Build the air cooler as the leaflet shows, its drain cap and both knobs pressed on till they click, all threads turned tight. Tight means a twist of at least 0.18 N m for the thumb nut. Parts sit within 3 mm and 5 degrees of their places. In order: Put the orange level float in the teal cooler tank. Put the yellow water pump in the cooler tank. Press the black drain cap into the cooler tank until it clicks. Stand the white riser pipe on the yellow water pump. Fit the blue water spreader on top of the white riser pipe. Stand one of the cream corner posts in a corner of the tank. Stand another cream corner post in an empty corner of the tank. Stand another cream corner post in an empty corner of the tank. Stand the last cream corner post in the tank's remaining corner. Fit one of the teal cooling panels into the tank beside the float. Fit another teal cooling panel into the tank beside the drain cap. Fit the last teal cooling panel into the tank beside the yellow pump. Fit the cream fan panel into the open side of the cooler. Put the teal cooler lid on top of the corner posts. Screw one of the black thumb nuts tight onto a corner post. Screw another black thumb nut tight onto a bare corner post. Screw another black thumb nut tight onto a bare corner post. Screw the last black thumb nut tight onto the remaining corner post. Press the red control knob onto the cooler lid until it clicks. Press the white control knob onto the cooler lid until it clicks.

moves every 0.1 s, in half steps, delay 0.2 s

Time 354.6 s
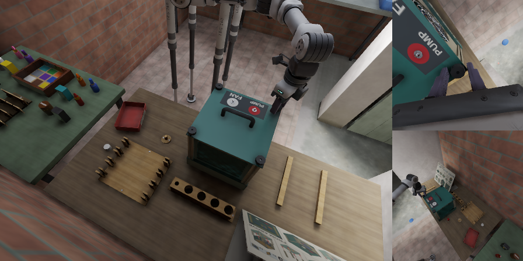C558 R573629354501600499563500577038e569581444

R500500500500386500500
R500500500500386500500
R500500500500386500500
R500500500500386500500
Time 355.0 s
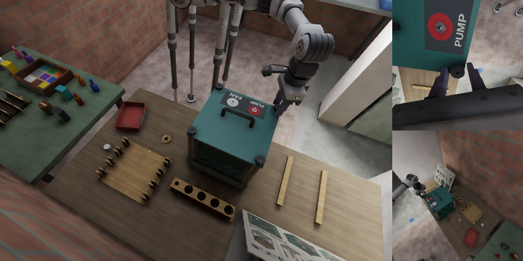C558 R573629354501600499486501599038e569580444

R500500500500386500500
R500500500500386500500
R500500500500386500500
R500500500500386500500e501500504
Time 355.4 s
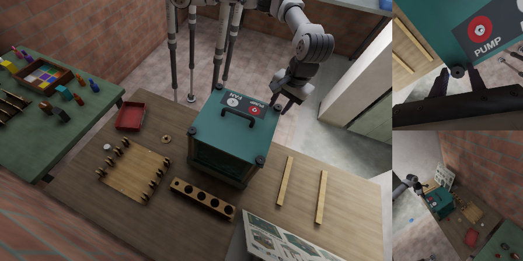C558 R573629354501600500418501557038e569579444

R500500500500386500500
R500500500500386500500
R500500500501386499500
R500500500501386499500
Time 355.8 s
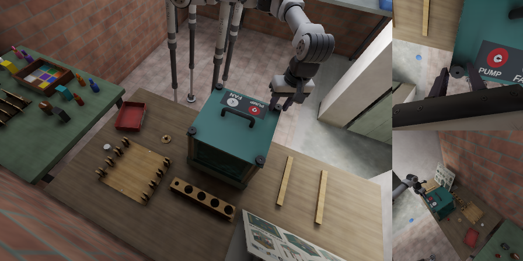C558 R573629353500600499402500479038e569578444

R500500500500386500500
R500500500499386499500
R500500500500386500500
R500500500500386500500
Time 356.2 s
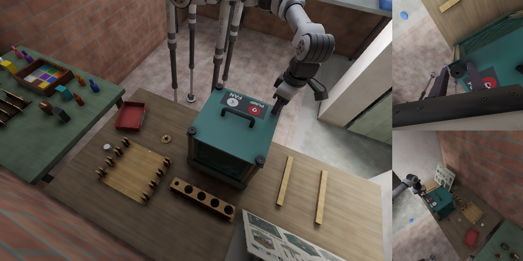C558 R573629354501600499449500414038e569576444

R500500500500386500500
R500500500501386499500e499498501
R500500500500386500500
R500500500500394500484
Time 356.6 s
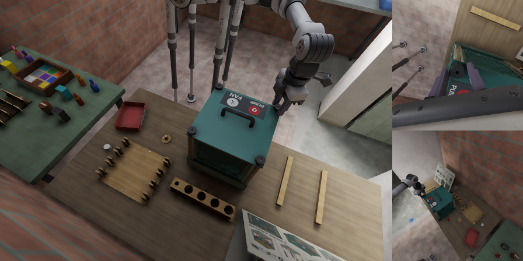C558 R573629354501600499528499404038e568574444

R500500500500432500500
R500500500500472500500
hold
hold
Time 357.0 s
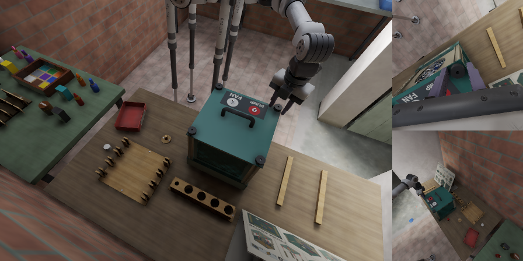C558 R573629353500600499571499430038e568573444

hold
hold
hold
hold
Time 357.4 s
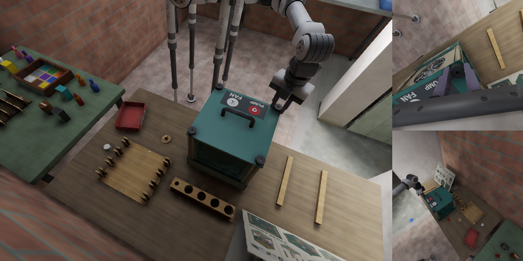C558 R573629354500600499572499430026e568573445

R500500500500550500494
R500500500500600500500
R500500500500622500500
R500498500500622500500
R500498500500624500500
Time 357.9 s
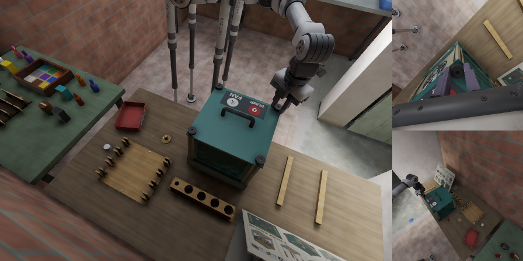C558 R573629354501600499534499406026e568575444

R500498500500624500500
R500498500500624500500
R500498500500624500500
R500498500500624500500
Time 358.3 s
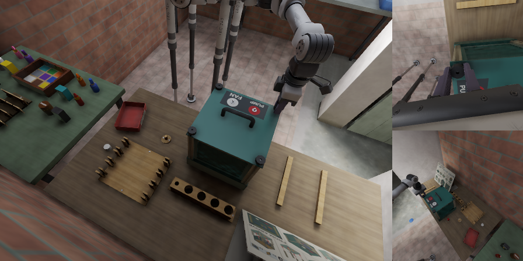C558 R573629354501600499448500414026e569577444

R500498500500624500500
R500498500501624501500
R500498500501624501500
R500498500500624500500
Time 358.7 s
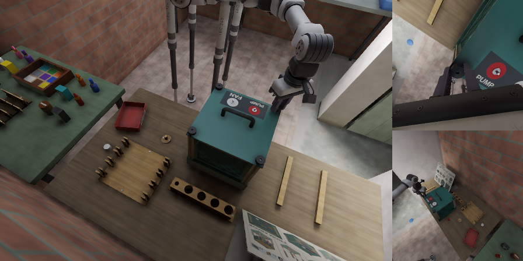C558 R573629354501600499401501486026e569578444

R500498500499624501500
R500498500500624503500
R500498500501622501500
R500498500500622500500
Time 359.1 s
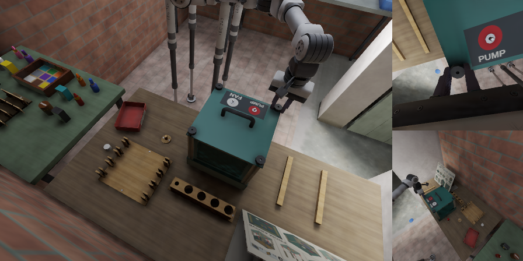C558 R573629354501600499427501568026e569580444

R500498500500624500500
R500498500500624500500
R500498500500624500500
R500498500500624500500
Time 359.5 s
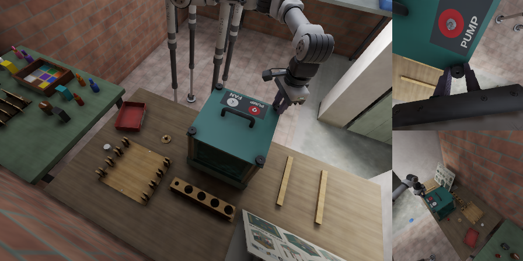C558 R573629354501600500507500600026e569581444

R500498500500624500500
R500498500500624500500
R500498500501616501512
R500498500501574501500
